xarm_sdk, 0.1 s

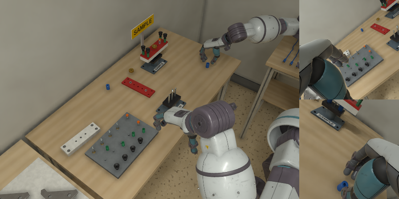R 735 -131 57, -1 0 -100, 99 15 -1, 28, tips 21 34 153, 33 82 155, 9 82 155. L 398 561 344, 0 0 -100, -100 0 0, 119, tips 21 14 152, 30 -130 154, 6 -130 154. Camera 92 997 1123, 47 -47 -75, -71 -71 0
right.set_servo_cartesian([734.7, -130.6, 57.4, -179.7, 0.1, 98.9])
right.set_gripper_position(197)
right.move_thumb(21.1, 34.0, 153.0)
right.move_index(33.5, 82.0, 154.7)
right.move_middle(9.1, 82.1, 154.6)
left.set_servo_cartesian([398.2, 561.4, 344.0, -180.0, 0.0, -90.0])
left.set_gripper_position(850)
left.move_thumb(21.4, 13.5, 151.9)
left.move_index(29.9, -129.6, 153.6)
left.move_middle(5.8, -130.1, 154.5)

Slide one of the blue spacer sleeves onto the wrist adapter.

right.set_servo_cartesian([734.2, -131.2, 49.4, -180.1, -0.2, 98.4])
right.set_gripper_position(202)
right.move_thumb(21.0, 33.8, 152.5)
right.move_index(33.5, 82.3, 154.8)
right.move_middle(9.1, 82.4, 154.7)
left.set_servo_cartesian([398.3, 561.5, 344.0, -180.0, 0.0, -90.0])
